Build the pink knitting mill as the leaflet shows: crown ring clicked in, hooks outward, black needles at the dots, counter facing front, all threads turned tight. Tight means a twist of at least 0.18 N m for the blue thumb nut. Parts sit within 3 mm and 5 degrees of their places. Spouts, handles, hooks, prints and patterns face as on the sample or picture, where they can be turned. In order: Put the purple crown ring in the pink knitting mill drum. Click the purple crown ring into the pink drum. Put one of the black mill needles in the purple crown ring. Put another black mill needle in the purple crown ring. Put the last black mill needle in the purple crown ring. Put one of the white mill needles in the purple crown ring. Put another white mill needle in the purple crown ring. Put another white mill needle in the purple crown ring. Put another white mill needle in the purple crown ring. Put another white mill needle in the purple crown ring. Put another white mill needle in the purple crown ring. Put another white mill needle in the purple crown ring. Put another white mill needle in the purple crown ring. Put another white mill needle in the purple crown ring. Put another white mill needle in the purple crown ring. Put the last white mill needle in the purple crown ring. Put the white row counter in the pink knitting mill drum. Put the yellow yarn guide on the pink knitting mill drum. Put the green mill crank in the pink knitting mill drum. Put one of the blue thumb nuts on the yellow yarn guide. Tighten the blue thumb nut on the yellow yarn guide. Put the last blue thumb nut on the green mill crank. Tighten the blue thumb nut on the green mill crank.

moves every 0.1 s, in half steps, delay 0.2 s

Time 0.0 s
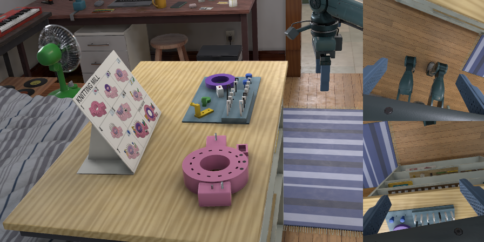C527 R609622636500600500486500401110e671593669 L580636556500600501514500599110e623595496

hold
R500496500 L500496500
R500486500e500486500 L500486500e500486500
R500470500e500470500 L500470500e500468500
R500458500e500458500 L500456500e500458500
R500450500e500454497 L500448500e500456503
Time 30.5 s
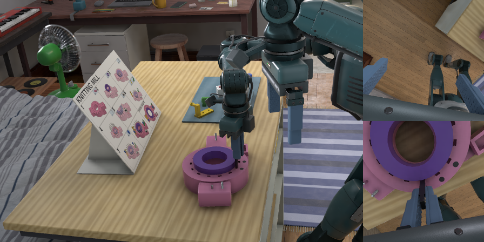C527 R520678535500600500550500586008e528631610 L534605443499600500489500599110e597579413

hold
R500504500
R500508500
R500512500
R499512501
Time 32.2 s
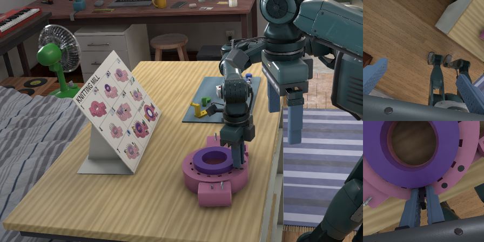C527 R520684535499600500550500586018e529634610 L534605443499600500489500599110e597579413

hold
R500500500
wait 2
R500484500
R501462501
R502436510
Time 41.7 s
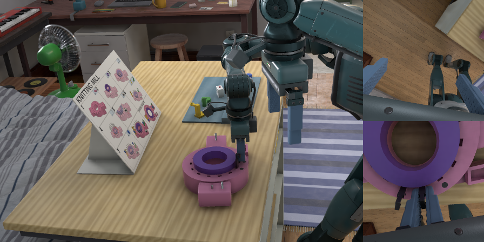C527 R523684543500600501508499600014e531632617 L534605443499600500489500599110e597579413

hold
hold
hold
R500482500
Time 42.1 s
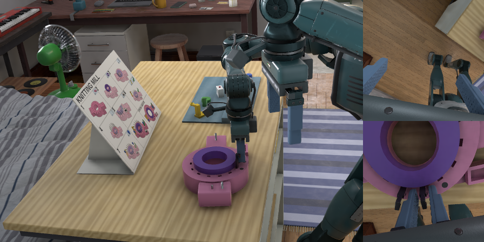C527 R523684543500600501508499600018e531632617 L534605443499600500489500599110e597579413

R501462501
R502436510
R504420525
R506436559500502500500
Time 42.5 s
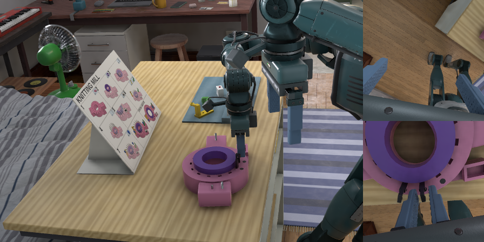C527 R523679543500600501508499600018e530630617 L534605443499600500489500599110e597579413

R508466590500504500500
R509490607500504500500
R509500610501504501500
R510504609501504501500
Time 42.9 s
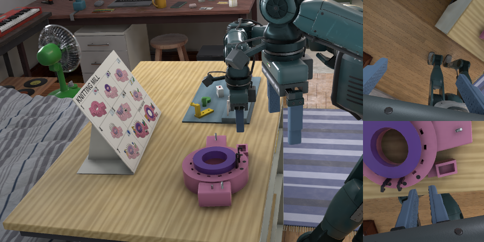C527 R524667558499600500510500599018e535624628 L534605443499600500489500599110e597579413

R509504610
R507504609500504500500
R509504610
R509504610500504500500
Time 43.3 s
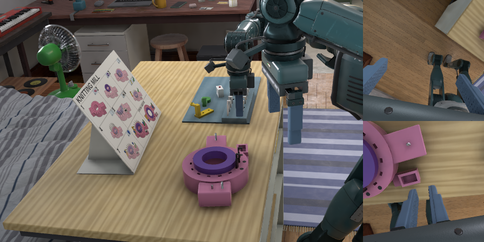C527 R526668582498600500512500599018e551623649 L534605443499600500489500599110e597579413

R507504609
R507504609501504501500
R509504610501504501500
R507504609501504501500
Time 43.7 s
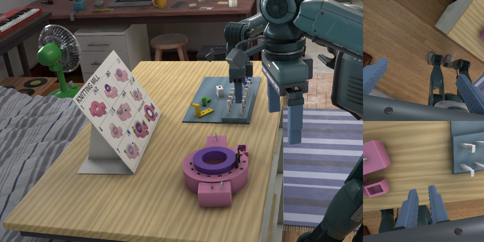C527 R528669605498600500515500599018e573621663 L534605443499600500489500599110e597579413

R507504609500504500500
R507504609500504500500e573490512
R509502610e564494504
R509502610501504501500e555494501
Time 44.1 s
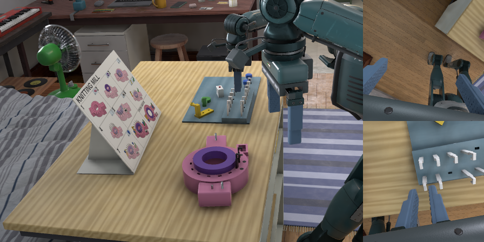C527 R530669629498600500518500598018e593617668 L534605443499600500489500599110e597579413

R507504609
R507506609501504501500
R507510609
R507524600501504501500
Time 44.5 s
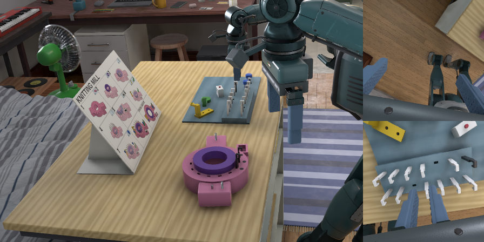C527 R532670654497600500521500598018e606616669 L534605443499600500489500599110e597579413

R506542589
R503560556
R501570523e490510502
R500558503e492506500
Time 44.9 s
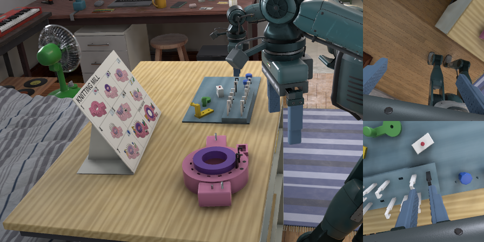C527 R533679675497600501523500597018e609614668 L534605443499600500489500599110e597579413

R499540499500502500500e492500500
R500522497e494500500
Re500500500
R500500500
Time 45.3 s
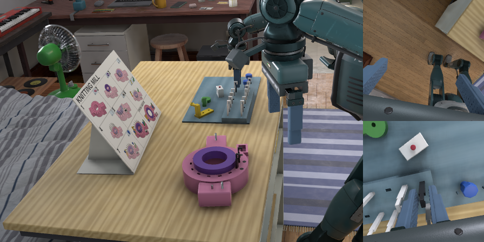C527 R533688675497600501524500597018e608615669 L534605443499600500489500599110e597579413

hold
R500500500500500500489
hold
hold
hold
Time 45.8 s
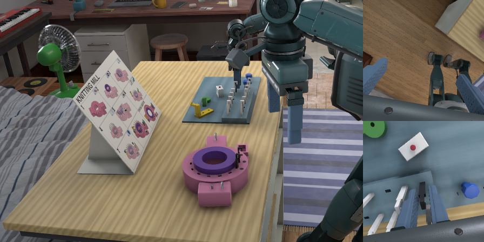C527 R533689675497600501524500597015e608615669 L534605443499600500489500599110e597579413

hold
R500500500500500500497
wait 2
R500488500
R500474500
R500462500
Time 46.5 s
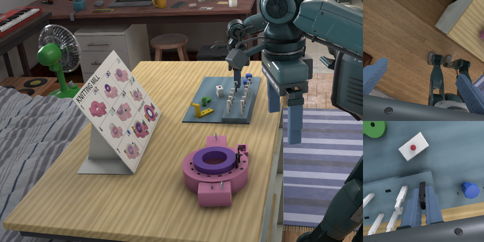C527 R533688675497600501524500597008e608615669 L534605443499600500489500599110e597579413

R500454497500498500500
R499434489500494500500
R499416477500492500500e506502500
R496410456501490499500e499510501
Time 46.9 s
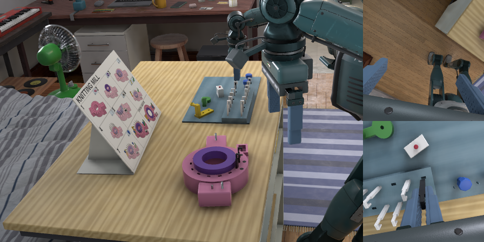C527 R533679675497600501523500597008e609615668 L534605443499600500489500599110e597579413

R495418434501486499500
R493436415500486497500
R492456401499486499500
R490472391499486499500
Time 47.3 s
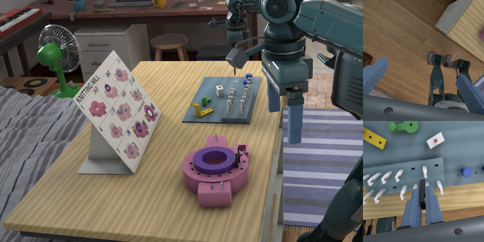C527 R532661664497600501514499599008e609616668 L534605443499600500489500599110e597579413

R491482390499486499500
R490492389499486499500
R490498389501486499500
R490504389501486499500
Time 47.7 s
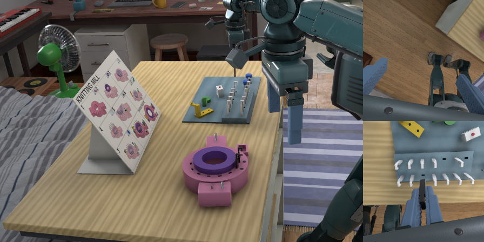C527 R530655640498600501504499600008e601616669 L534605443499600500489500599110e597579413

R488508390499486499500
R490512389499486499500
R491512390499486499500
R490514391499486499500e407508462 Le500502500
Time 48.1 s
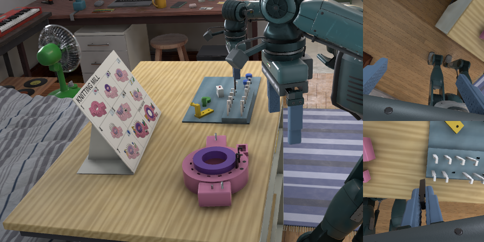C527 R528656616498600501493499600008e584618667 L534605443499600500489500599110e597579413

R488514390499486499500
R488514390500486500500
R490514389500486500500
R490514391497486500500
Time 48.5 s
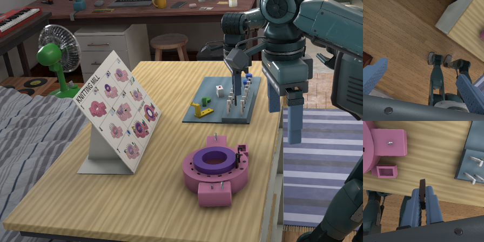C527 R526659592499600501482499598008e563620658 L534605443499600500489500599110e597579413

R490514391497486500500
R490518391500486500500
R490524394500486500500
R490544413499488499500e457516429
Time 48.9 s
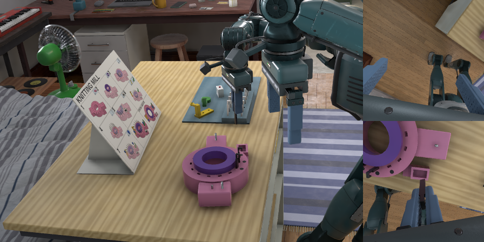C527 R524662568499600501472499596008e544623642 L534605443499600500489500599110e597579413

R492558437497490500500
R494552468
R497538489
R500518500500500500500
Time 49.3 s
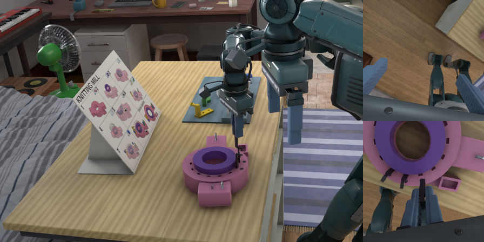C527 R522672551500600500464500593008e533627626 L534605443499600500489500599110e597579413

R500506503
hold
hold
hold
R500502500
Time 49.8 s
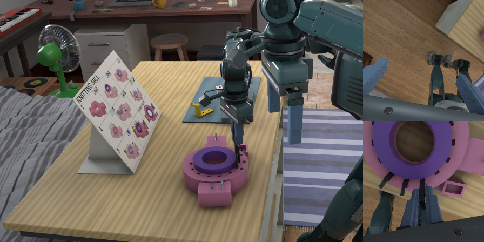C527 R522676551500600500464500593008e533629625 L534605443499600500489500599110e597579413

R500506500
R499510501
R499512501
R500512500
R500512500
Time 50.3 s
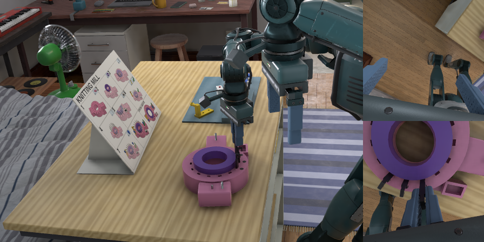C527 R522677551500600500464500593008e533630625 L534605443499600500489500599110e597579413

R500512500
R500512500
R500512500
R500512500
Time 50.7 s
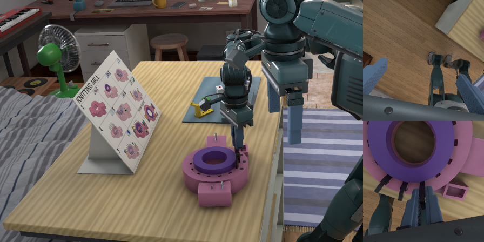C527 R522679551500600500464500593008e534631625 L534605443499600500489500599110e597579413

R499512501
R499512501
R500512500
R500510500
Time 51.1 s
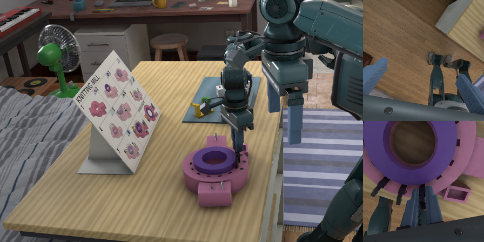C527 R522682551500600500464500593008e534633625 L534605443499600500489500599110e597579413

R500506500
hold
hold
R500500500500500500510
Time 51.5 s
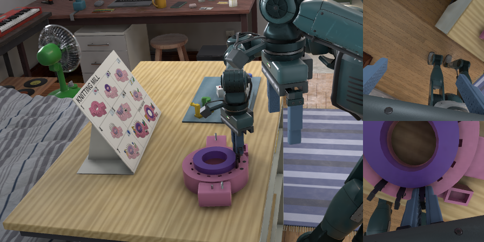C527 R522684551500600500464500593008e534633625 L534605443499600500489500599110e597579413

hold
hold
hold
hold
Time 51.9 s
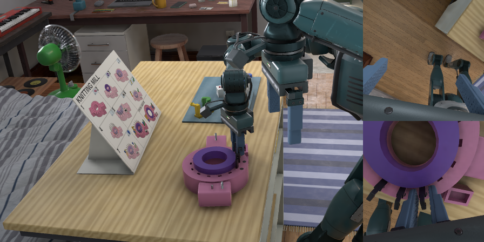C527 R522684551500600500464500593018e534633625 L534605443499600500489500599110e597579413

hold
hold
R500486500
R500466503
